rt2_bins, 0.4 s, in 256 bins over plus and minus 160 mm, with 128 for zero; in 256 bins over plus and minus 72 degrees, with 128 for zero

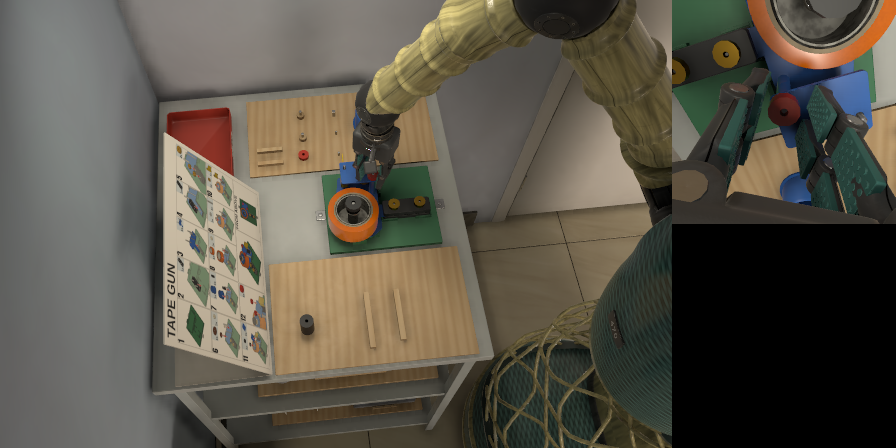R 563 -414 110, 1 0 -100, 85 -52 1, 33. Base. Camera 682 320 1286, -2 -46 -89, -100 7 -1

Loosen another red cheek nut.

0 128 129 128 128 128 87 179 128 128 128
